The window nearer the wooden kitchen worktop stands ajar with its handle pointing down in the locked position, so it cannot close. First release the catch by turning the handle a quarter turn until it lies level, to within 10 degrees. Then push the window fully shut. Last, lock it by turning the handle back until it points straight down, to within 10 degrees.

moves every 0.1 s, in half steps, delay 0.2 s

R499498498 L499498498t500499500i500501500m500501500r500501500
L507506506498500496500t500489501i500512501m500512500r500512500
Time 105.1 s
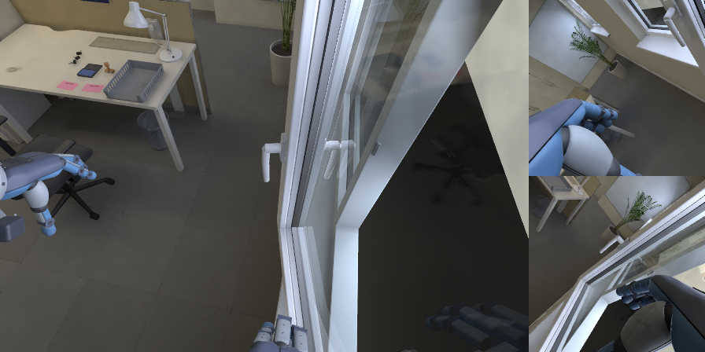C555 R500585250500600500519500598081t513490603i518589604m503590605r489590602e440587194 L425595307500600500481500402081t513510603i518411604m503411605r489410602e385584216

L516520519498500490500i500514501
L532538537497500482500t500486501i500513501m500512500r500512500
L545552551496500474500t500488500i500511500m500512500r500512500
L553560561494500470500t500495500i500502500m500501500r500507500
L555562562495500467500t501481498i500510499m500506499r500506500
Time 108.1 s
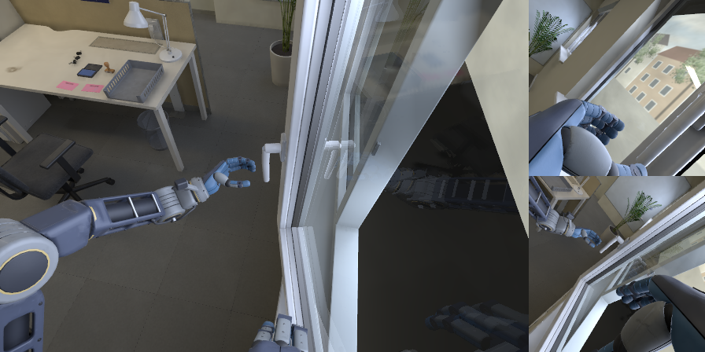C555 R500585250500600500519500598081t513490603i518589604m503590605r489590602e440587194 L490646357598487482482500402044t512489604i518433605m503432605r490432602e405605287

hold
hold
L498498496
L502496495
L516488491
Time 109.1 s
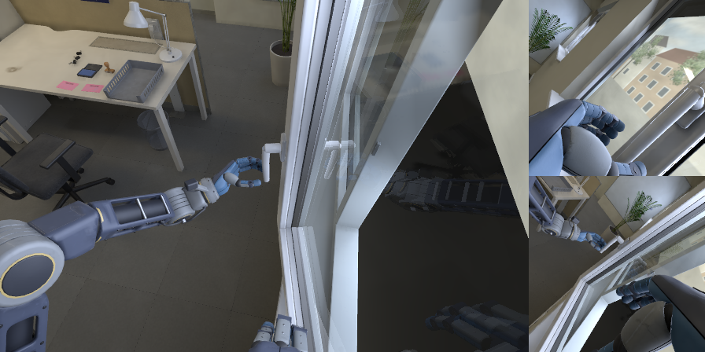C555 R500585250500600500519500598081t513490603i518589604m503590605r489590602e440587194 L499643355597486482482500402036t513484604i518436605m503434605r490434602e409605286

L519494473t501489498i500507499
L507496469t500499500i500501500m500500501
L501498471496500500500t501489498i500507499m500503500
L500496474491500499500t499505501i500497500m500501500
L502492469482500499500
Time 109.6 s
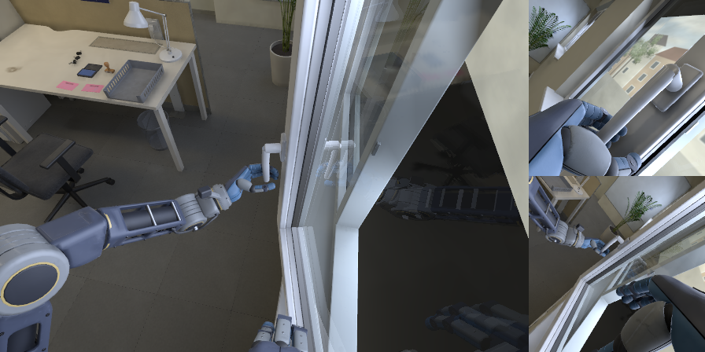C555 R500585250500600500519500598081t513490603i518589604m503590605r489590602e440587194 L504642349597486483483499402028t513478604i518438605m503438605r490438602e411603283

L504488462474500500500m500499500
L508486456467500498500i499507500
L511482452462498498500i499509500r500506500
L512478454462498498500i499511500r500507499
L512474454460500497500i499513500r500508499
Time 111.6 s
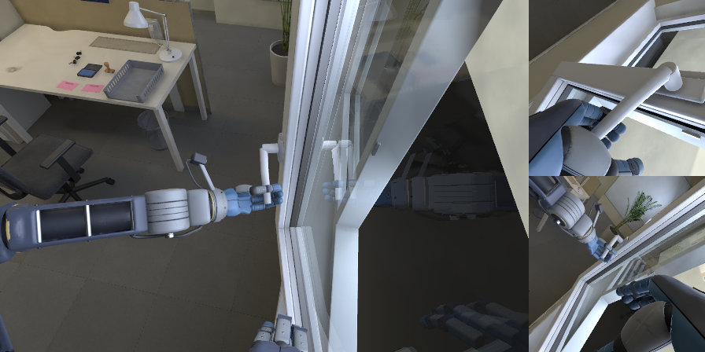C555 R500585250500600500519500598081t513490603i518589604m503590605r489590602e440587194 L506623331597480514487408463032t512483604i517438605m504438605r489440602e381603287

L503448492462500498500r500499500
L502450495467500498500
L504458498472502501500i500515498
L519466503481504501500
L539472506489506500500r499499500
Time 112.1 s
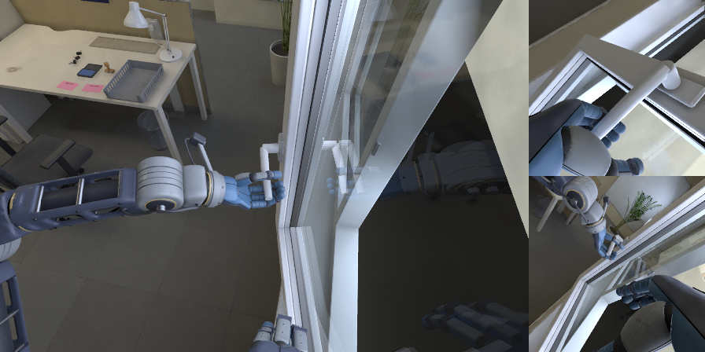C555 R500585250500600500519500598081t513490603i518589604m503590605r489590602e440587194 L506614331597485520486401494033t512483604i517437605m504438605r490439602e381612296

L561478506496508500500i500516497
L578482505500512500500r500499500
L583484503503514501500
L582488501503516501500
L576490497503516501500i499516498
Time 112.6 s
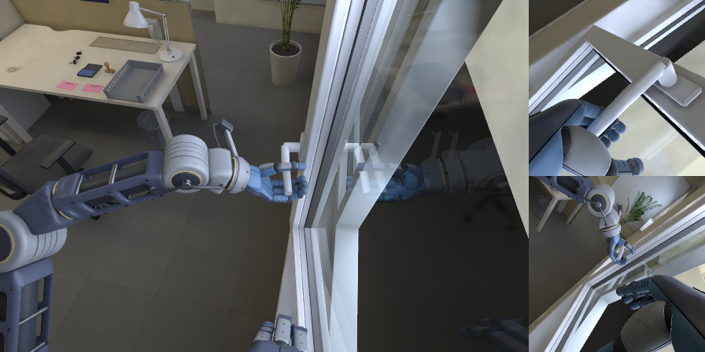C555 R500585250500600500519500598081t513490603i518589604m503590605r489590602e440587194 L522612332598486511486401501033t512483604i518437605m504438605r490438602e399619302

L572490497503514501500i499516498
L565488495503514501500
L557488492503512501500i500516498
L546488492502510504500i501517498
L536488492502508504500
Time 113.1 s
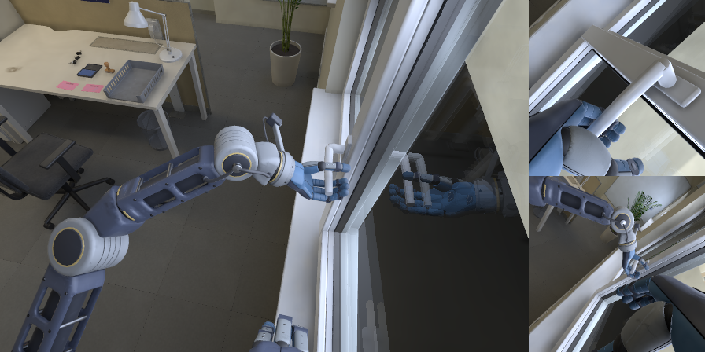C555 R500585250500600500519500598081t513490603i518589604m503590605r489590602e440587194 L541613331599485498485401503032t512483604i517437605m504438605r490438602e424628300

L524488495
L519488492503504501500i500517497
L515488489
L513486488504502500500
hold
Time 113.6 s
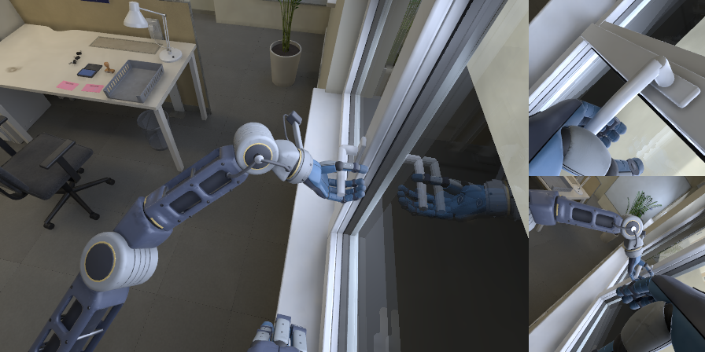C555 R500585250500600500519500598081t513490603i518589604m503590605r489590602e440587194 L546613331599486494486401505031t512483604i518440605m504438605r490438602e435630295

hold
Li499513498
hold
L504486488i499512499
L498498490503500501500i500512499
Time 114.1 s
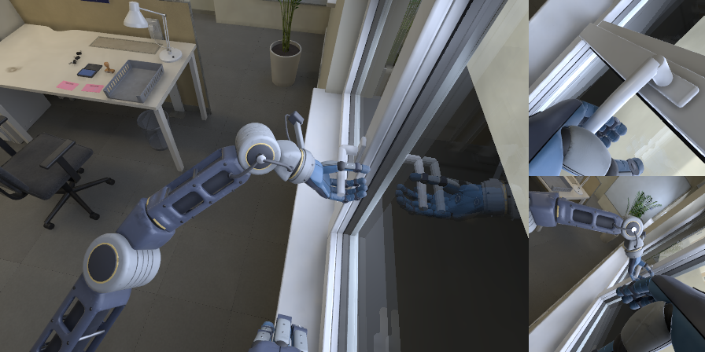C555 R500585250500600500520500598081t513490603i518589604m503590605r489590602e440587194 L547613331599486494486401504031t512483604i517441605m504438605r490438602e435630295

L490514491503498501500
L480534493505498502500i500510498
L471554497506500504500i500505499
L477560501510500503500i500495501
R499498498 L491550504517500500500i500489501
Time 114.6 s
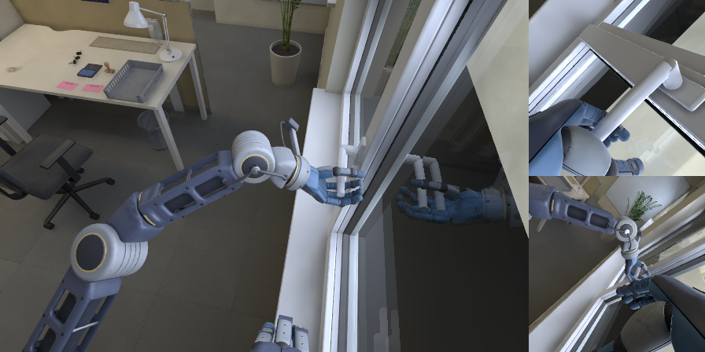C555 R500585249500600500519500598081t513490603i518589604m503590605r489590602e440587194 L544619331599485494485401501026t512483604i517451604m504438605r490438602e424631302

L500540506527500498500i500489501
L502546510533500497500t500494500
L503548514535500495500t499486500
L502548516536500494500t499480500
L504544520536500492500t498477499i500499500
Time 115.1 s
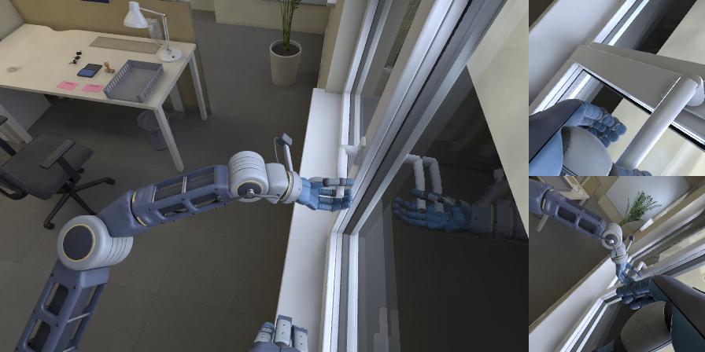C555 R500585249500600500519500598081t513490603i518589604m503590605r489590602e440587194 L543628332598482491480405477047t514498604i518439605m504438605r490438602e417633306

R499498498 L505544522536500492500t498474499
L504542526536500492500t499472498
L505540528536502492500t500471497
L506540530536502492500t500470496
L507538534536500494500t501471496e504514505
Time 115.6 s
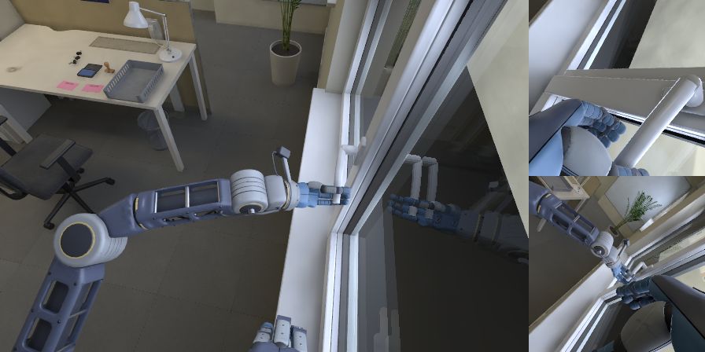C555 R500585249500600500519500598081t513490603i518589604m503590605r489590602e440587194 L544634336596478483473419448041t511492604i518438605m504438605r490438602e415635308

L506534536536500494500t502472496e508512503
L506530536536500492500t503473496e511518506
L509530537536500492500t504475495e514524507
L510526539536500494500t505476495e516528507
L508522540536502494500t506478495e519528503
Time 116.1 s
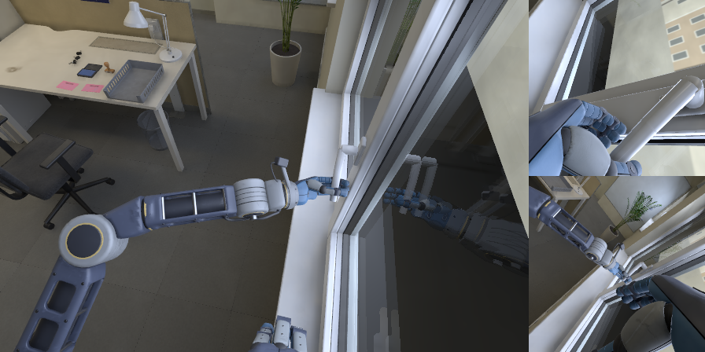C555 R500585249500600500519500598081t513490603i518589604m503590605r489590602e440587194 L545639343594478475466444425031t509482604i518438605m504438605r490438602e416637309

L508520540536500492500t507479496e522522500
L506514541537500491500e525522498
L505510539536502494500t507480496e524528501
L505510539534502493500t507481496e527528498
L505506539534500493500t508481497
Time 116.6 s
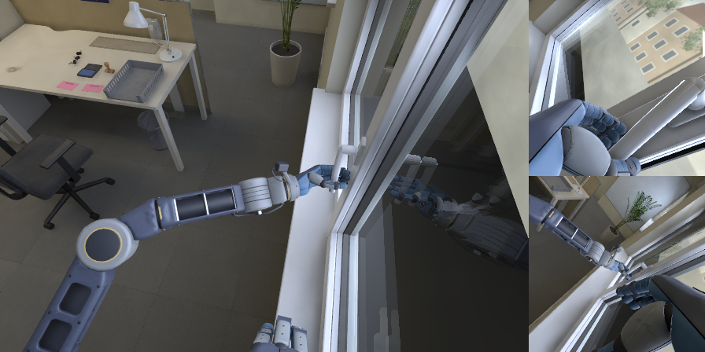C555 R500585249500600500519500598081t513490603i518589604m503590605r489590602e440587194 L548641351592482466462474411029t510480604i518438605m504438605r490438602e421643309

L504502537532500493500t507482497
L503498533528500495500
L501498523516500498500
Lt505480496
L497502514500498500500t505477496
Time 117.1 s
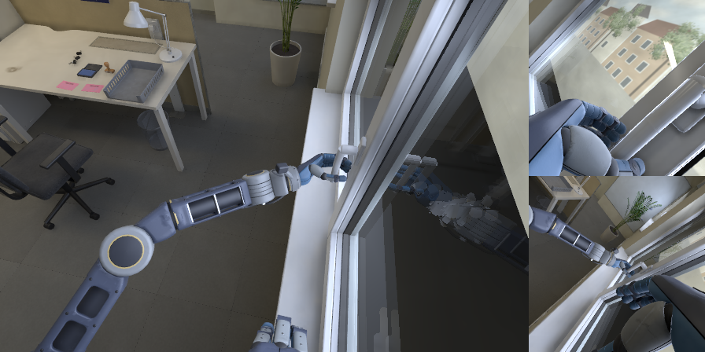C555 R500585249500600500519500598081t513490603i518589604m503590605r489590602e440587194 L549642357591486461460500408035t513486605i518438605m504438605r490438602e428648307

Lt505476496
Lt505475495
L497500510t504483498i500491500m500492500r500491500
L496502500t504495501i500481500m500481500r500484501
L488502487t504498502r500483500
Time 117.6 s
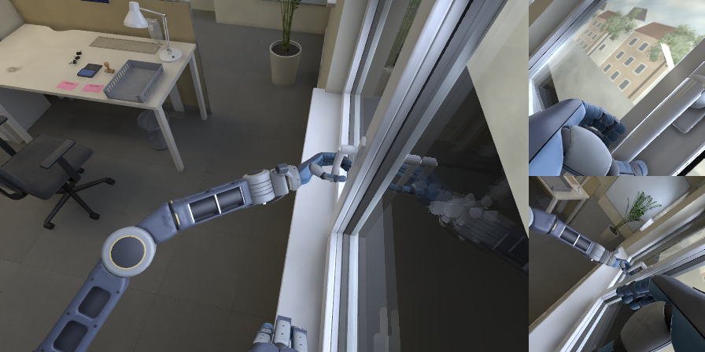C555 R500585249500600500519500598081t513490603i518589604m503590605r489590602e440587194 L549642357591486461461501408037t514487605i518437605m503437605r490436602e428648308

L472504485t503501502
L455504490t501505501
L437506504t497512499
L427510517t496513498
L418512527t497511498
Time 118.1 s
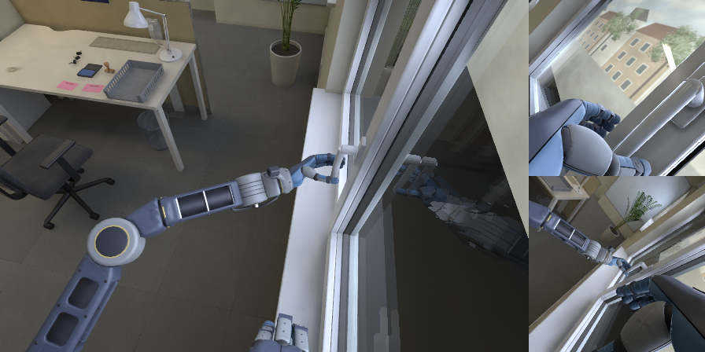C555 R500585250500600500519500598081t513490603i518589604m503590605r489590602e440587194 L541643356591486462461500408059t516491607i518420605m503419605r490419602e416649313

L417512530t498507499
L424508527
L441506520
L468504511
hold
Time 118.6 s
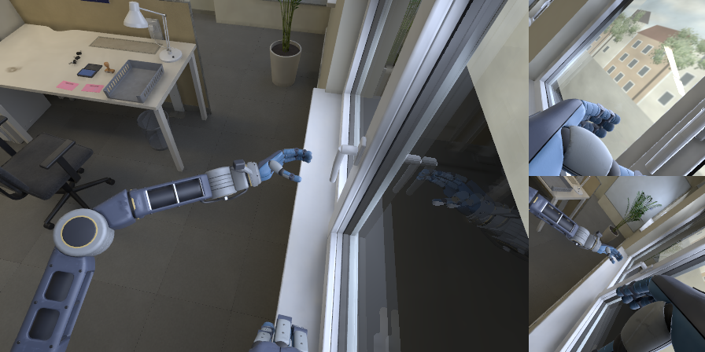C555 R500585250500600500519500598081t513490603i518589604m503590605r489590602e440587194 L521646364591486462461500408070t513502605i518420605m503419605r490419602e399647316

L499498498
hold
hold
L498498496
hold
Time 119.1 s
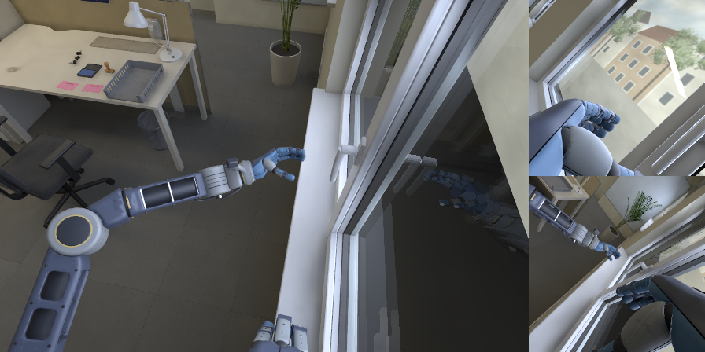C555 R500585250500600500519500598081t513490603i518589604m503590605r489590602e440587194 L520646364591486461461500408070t513502605i518420605m503419605r490419602e399646316

hold
hold
hold
hold
hold
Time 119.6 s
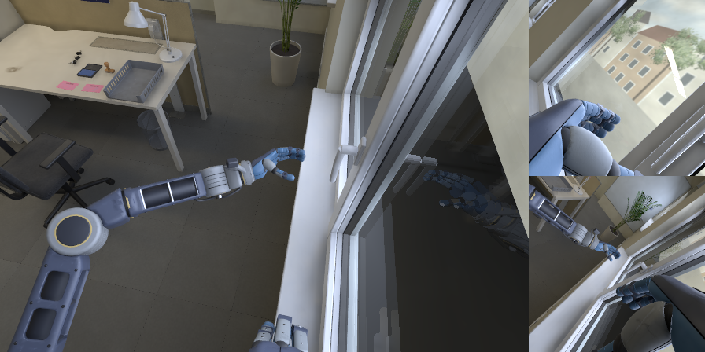C555 R500585250500600500519500598081t513490603i518589604m503590605r489590602e440587194 L520646364591486461461500408070t513502605i518420605m503419605r490419602e399646316

hold
hold
hold
hold
hold
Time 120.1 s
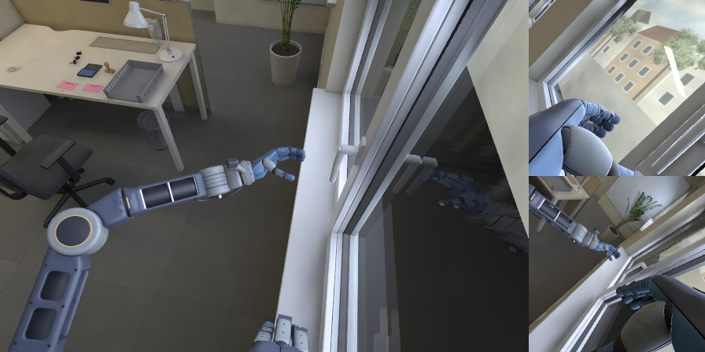C555 R500585250500600500519500598081t513490603i518589604m503590605r489590602e440587194 L520646364591486461461500408070t513502605i518420605m503419605r490419602e399646316

hold
hold
hold
hold
hold
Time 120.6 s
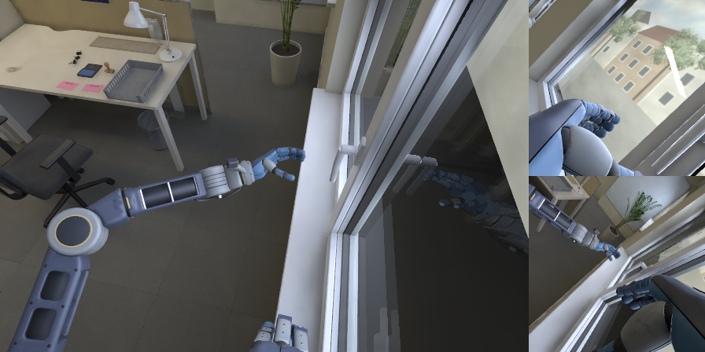C555 R500585250500600500519500598081t513490603i518589604m503590605r489590602e440587194 L520646364591486461461500408070t513502605i518420605m503419605r490419602e399646316

done
